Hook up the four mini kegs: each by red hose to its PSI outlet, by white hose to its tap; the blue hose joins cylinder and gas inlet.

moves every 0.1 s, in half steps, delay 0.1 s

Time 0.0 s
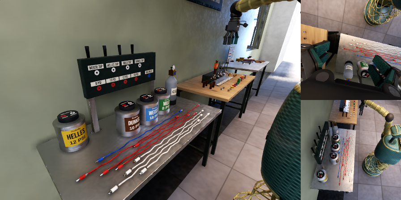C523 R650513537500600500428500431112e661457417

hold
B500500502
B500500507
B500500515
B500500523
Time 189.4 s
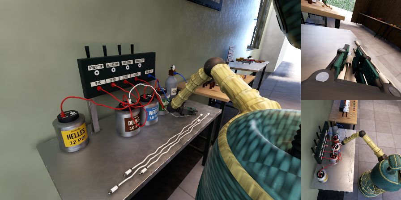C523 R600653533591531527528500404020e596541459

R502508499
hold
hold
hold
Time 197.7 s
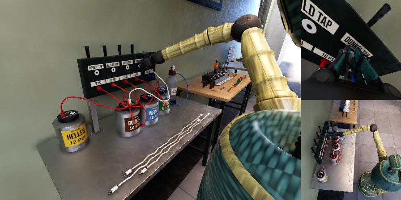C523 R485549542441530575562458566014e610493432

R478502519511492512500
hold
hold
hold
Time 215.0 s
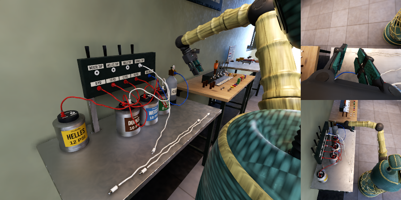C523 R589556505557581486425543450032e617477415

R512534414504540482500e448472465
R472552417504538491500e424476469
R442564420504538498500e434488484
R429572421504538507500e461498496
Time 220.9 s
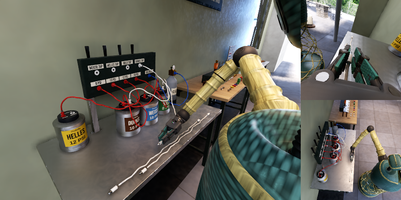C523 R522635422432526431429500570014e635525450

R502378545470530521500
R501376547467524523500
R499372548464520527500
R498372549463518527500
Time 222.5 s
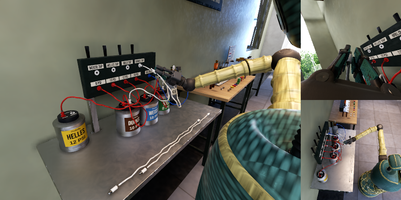C523 R512547470409460491465565567014e670526436

R420502595481542449500e425398475
R428502588484542450500e428416478
R434502582488540454500e420428483
R434502582491536459500e396422482
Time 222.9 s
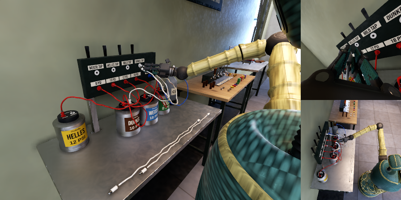C523 R496547491403494522508580559014e655508433

R430502580493530467500e371412473
R428500572496522477500e369430479
R434498562499514487500e391464494
R453500547e429490507
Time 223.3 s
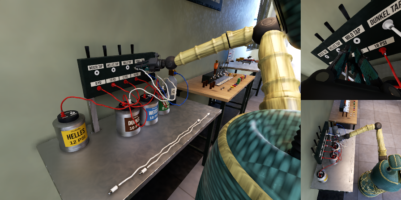C523 R482548508411518541539578549014e633494430

R471500530e460502511
R483498511e481502506
R491498500502500499500e492500502
R496498497e497498499
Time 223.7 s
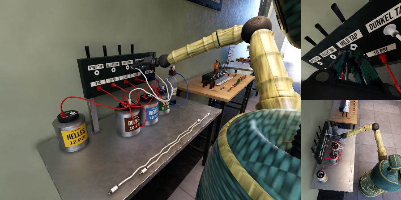C523 R476548515412520544542577548014e623494432

hold
hold
hold
hold
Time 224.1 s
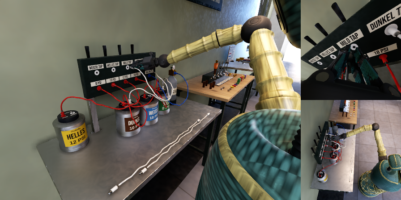C523 R475548515412521544542577548014e623494432

hold
hold
hold
R491502509
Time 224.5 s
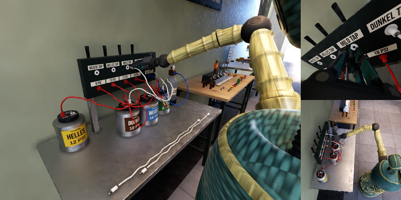C523 R475548515412521544542577548014e623494432

R486506519
R482510526
R484508525
R486502517
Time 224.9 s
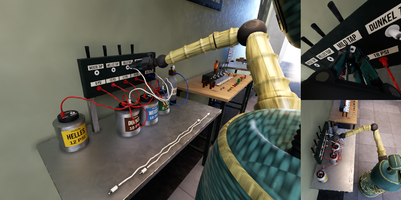C523 R472549519412521544542577548014e621497435

R487500509
R490500508
R490498508
R490498508
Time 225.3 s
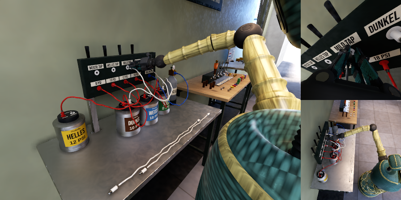C523 R470550522412521544542577548014e619500438

R490498508
hold
hold
hold
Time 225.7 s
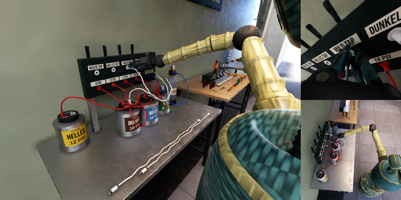C523 R469550523412521543542577548014e619502440

R490500508501502502500
R482500512501504502500
R478502514502504504500
R476502515504504503500
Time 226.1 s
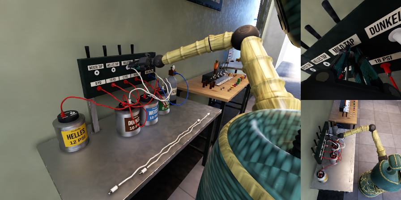C523 R468550524413521544542577548014e617502440

R476502518
R476504518502506504500
R478504514506510506500
R481504515509516511500
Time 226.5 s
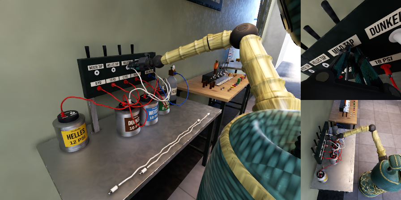C523 R467550524413519546542577548014e614500439

R479502516509516509500
R479502516
hold
hold
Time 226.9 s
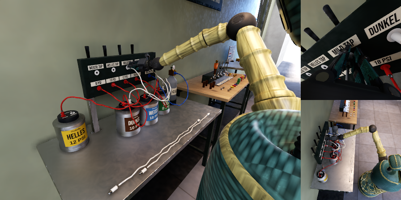C523 R467550524416515552543577548014e604491431

R487502509501502502500
R493500504
R497500499
R500498496500500500500
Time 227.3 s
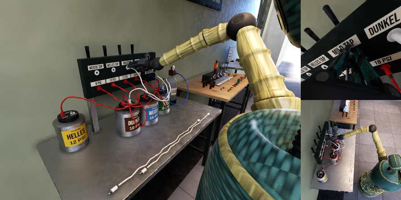C523 R467550524416515552543577548014e605491431

R501498497
R503498496500500500517
hold
hold
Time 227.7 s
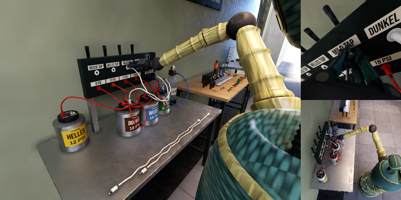C523 R468550524416515552543577548022e604490430

hold
hold
R497500499e489494492
R496500497e473482481
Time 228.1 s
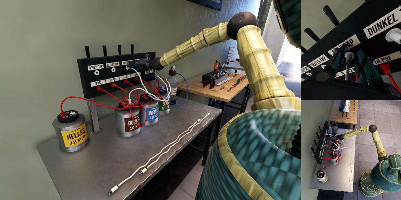C523 R468550524416515552543577548031e605490430

Re462476473
Re460474469
Re458474469
Re454474466
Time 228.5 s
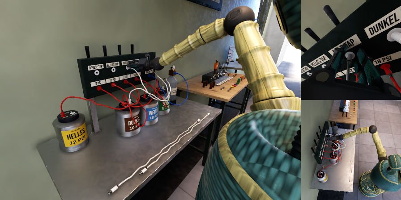C523 R468550524416515552543577548031e598486425

Re451476465
Re447478463
Re445480462
Re442482461
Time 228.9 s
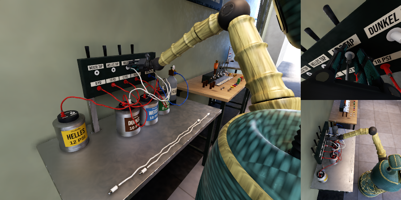C523 R468550524416515552543577548031e588481419

Re439484460
Re437488460
Re437492460
R500498500e435494461
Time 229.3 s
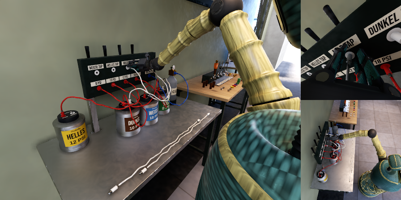C523 R468550524416515552543577548031e576478411

Re432498460
Re432502460
Re433508462
Re431510463
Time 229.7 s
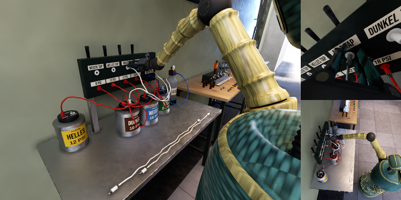C523 R468550524416515552543577548031e562477403

Re431514463
Re432516464
Re433522466
R504496500e451516472
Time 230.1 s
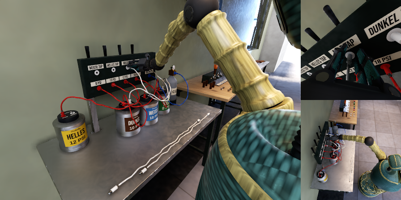C523 R468550524416515552543577548031e547480395

R513494495e481502483
R529488491e507486487
R546482484e523476483
R561476473e534466474
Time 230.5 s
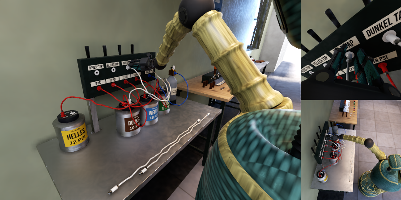C523 R472548522416515552543577548031e542481391

R575470458e541458463
R585468446e546452452
R590468435e549448443
R591470429e550450438
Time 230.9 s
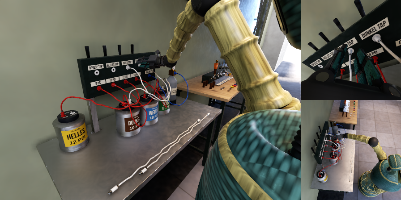C523 R488542512416514552543577548031e550472383

R592474426e532460430
R588482428e525468434
R578488434e532470446
R563492449e533476461
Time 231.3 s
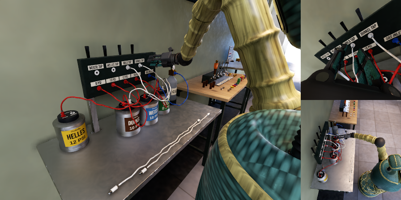C523 R508538497416514552543577548031e557463368

R542496465e527484474
R522498481e516492487
R507500492
hold
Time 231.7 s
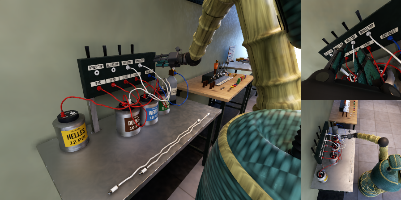C523 R516537490416515552543577548031e563459362

hold
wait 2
R499502498501498497500
R498506496
R498510496502498495500
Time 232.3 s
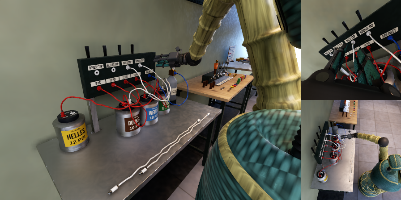C523 R516537490416515552543576548031e563459362

R496516493502496492500
R495520491501494490500
R494524489501492490500e502502508
R494528489502490487500e503502510
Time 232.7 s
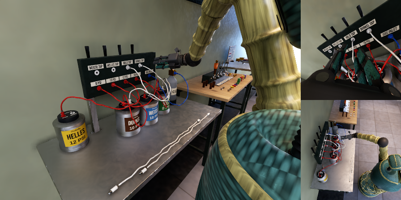C523 R515540489415519549546573550031e562460362

R495532487503490485500e499502507
R495538482504488482500e497502506
R496542480505486479500e496504509
R498546480505484479500e494504510
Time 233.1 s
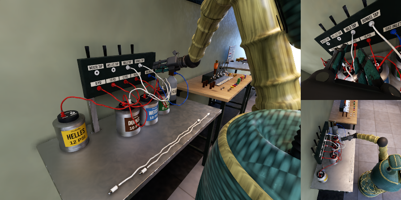C523 R514547486414527543549567555031e562460364

R499548478504482477500e495504512
R502552474505480477500e495504512
R503556473506480474500e493506513
R507560471506478474500e493506513
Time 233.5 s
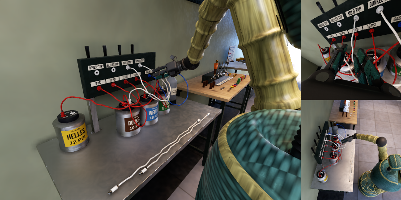C523 R514558481415540533552556564031e561461366

R509562467505474472500e493508516
R513564465507472471500e493508516
R517564465507470471500e493508516
R521566463506468469500e491508516
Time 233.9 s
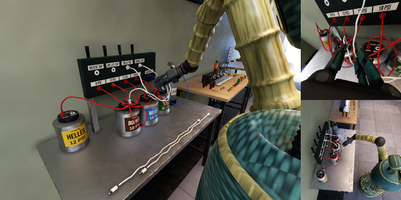C523 R516571475420556521549543576031e559463370

R527566462506466469500e489510517
R531566460506464469500e489510517
R537566459506462469500e489512517
R542566461505458468500e487512518
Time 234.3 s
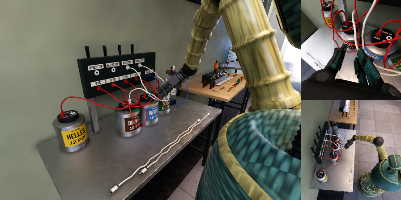C523 R521586466431572505536529588031e558465373

R549564461505456468500e487512518
R553560464503454469500e487512518
R559556463501452470500e487514521
R563554465501450470500e486514519
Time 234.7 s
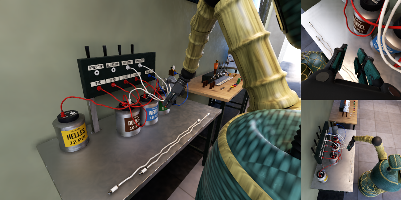C523 R531600458450586488512520597031e556467378

R567550468501448472500e486514519
R572546469498448471500e486516519
R577542474498446471500e487516521
R577536478496444472500e487516521
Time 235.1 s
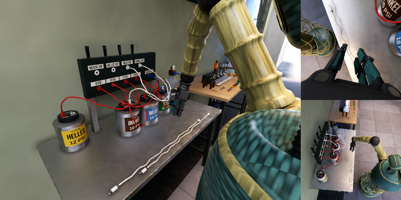C523 R546611451477594474479521595031e554470382

R578532480493442474500e488516523
R579528482488440475500e489518526
R580522483485440476500e495516528
R580518483480440481500e500516530
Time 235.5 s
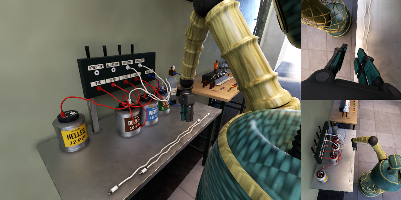C523 R563618446507594466446532577031e552473387

R578516484477440483500e507516533
R575512483472442483500e514514538
R574510484469442485500e520514541
R573508487465442487500e524514544
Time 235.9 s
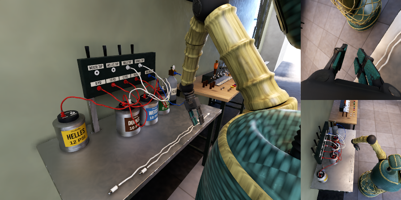C523 R579622443535585460424550541031e555475395

R570506491464444488500e531514547
R567504497462444489500e535514547
R563502502462446489500e537516546
R558502509462446489500e536516544
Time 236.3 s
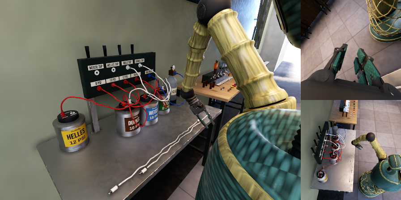C523 R595623441558570459421561492031e562478404

R553502517463446491500e538516543
R549504523466446492500e539518542
R543506529467448491500e538518540
R537506534467448491500e537520539
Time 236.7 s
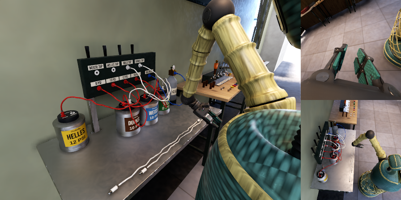C523 R606624444577556470437557447031e571481414

R531508540469448490500e537520539
R526508543472450490500e538520536
R520510544473452492500e537520534
R513512545475454491500e536520533
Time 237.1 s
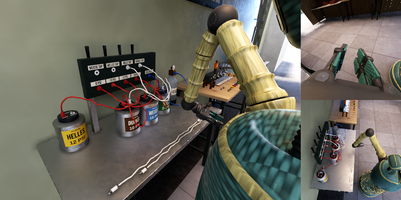C523 R614626453588546489467544416031e580486422

R506512547476454490500e538522532
R501512547479454491500e537522530
R496514546482456492500e538520527
R490514544484458491500e535520526
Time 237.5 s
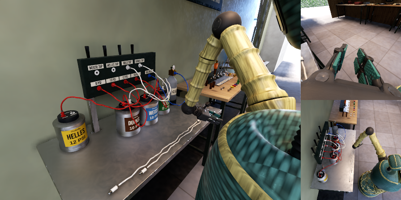C523 R616628463591540512500528404031e588490428

R486512544484458493500e533522523
R482512542486460492500e535518522
R480512538489462492500e535522522
R477512538492464493500e532520521
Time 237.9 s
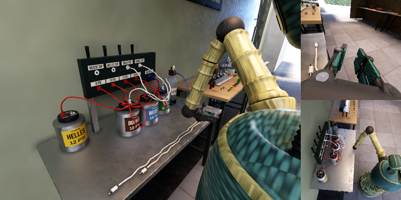C523 R613631473586538534531515406031e596495434

R476508536493466492500e531518519
R474508532494468494500e530518518
R473508529494470494500e529518516
R473504526496472493500e528518514
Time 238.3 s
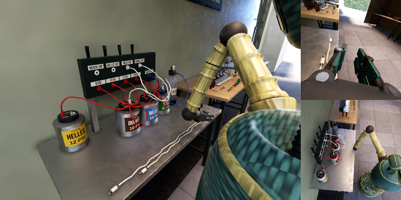C523 R608634481577536553554508416031e602499438

R473504522499474494500e526516513
R472502520500476496500e523516512
R474502519500478496500e522514511
R477502517500480496500e521512509
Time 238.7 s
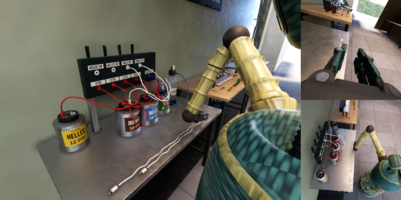C523 R602634487567534566569503428031e608503441

R478502514501482497500e521512509
R479500512501482497500e517510506
R480498509501484497500e515508506
R482498508501488497500e513508507
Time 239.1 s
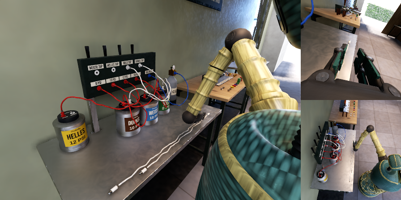C523 R597635490558533575579501438031e612505442

R486498508501490497500e512508505
R489500506502492499500e509506504
R490498503502494499500e508504502
R492498502502494499500e505502502
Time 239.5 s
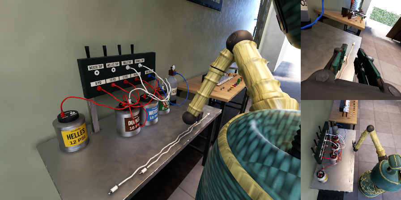C523 R594635492552532579583500445031e614507443

Re503502501
R498498501
hold
hold
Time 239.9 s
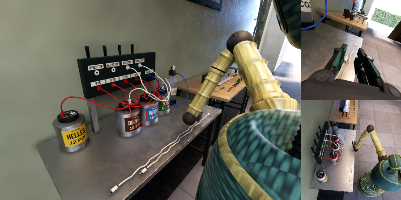C523 R593635492551531581585500447031e615508444

hold
R502512508500506500524
R504526520500514500500
R508544535500522500500e482548530
